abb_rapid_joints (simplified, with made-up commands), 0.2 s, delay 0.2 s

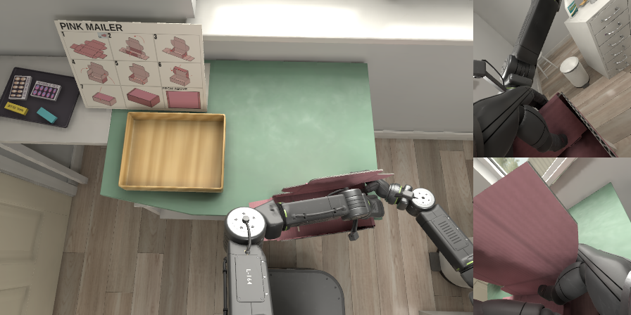R joints 19 33 -42 74 126 -39 -5, 492 -78 838, -22 96 -18, 96 18 -22, 14, tips 16 23 105, 18 49 105, 4 50 106, -11 56 102, -23 56 92. L joints 57 11 -93 85 63 -42 -8, 407 -129 816, 0 0 -100, -11 99 0, 32, tips 13 -14 105, 17 -58 105, 4 -58 105, -11 -59 102, -23 -76 91. Torso joints 775. Base. Camera 282 252 1829, 28 1 -96, 2 -100 0
T_ROB_R: MoveAbsJ [19.4,32.9,-41.7,74.3,125.8,-39.5,-5.0], v10, fine, tool0;
T_ROB_R: g_MoveTo 14.2;
T_ROB_R: Set_thumb [15.8,22.7,104.6];
T_ROB_R: Set_index [17.6,48.7,105.1];
T_ROB_R: Set_middle [3.8,50.1,105.5];
T_ROB_R: Set_ring [-10.6,55.7,102.0];
T_ROB_R: Set_little [-23.1,56.1,91.8];
T_ROB_L: MoveAbsJ [56.9,11.1,-93.4,85.2,62.5,-41.9,-8.0], v10, fine, tool0;
T_ROB_L: g_MoveTo 31.7;
T_ROB_L: Set_thumb [12.8,-14.0,104.6];
T_ROB_L: Set_index [17.3,-58.5,105.1];
T_ROB_L: Set_middle [3.5,-58.3,105.1];
T_ROB_L: Set_ring [-10.6,-59.1,102.2];
T_ROB_L: Set_little [-23.4,-75.8,91.3];
Set_torso [775.3];
Set_base [0.0,0.0,0.0];

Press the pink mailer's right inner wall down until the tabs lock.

T_ROB_R: MoveAbsJ [19.2,32.6,-41.1,73.9,126.4,-40.2,-5.9], v20, fine, tool0;
T_ROB_R: g_MoveTo 11.4;
T_ROB_R: Set_thumb [12.3,24.8,104.1];
T_ROB_R: Set_index [17.6,48.1,105.1];
T_ROB_R: Set_middle [3.1,47.7,104.8];
T_ROB_R: Set_ring [-10.6,55.2,101.5];
T_ROB_R: Set_little [-23.2,55.8,91.8];
T_ROB_L: MoveAbsJ [55.3,9.5,-93.9,81.6,62.5,-40.1,-9.8], v80, fine, tool0;
T_ROB_L: g_MoveTo 25.8;
T_ROB_L: Set_thumb [12.9,-13.5,104.6];
T_ROB_L: Set_index [17.2,-52.2,105.1];
T_ROB_L: Set_middle [3.5,-50.4,105.2];
T_ROB_L: Set_ring [-10.6,-51.0,102.2];
T_ROB_L: Set_little [-23.3,-75.8,91.3];
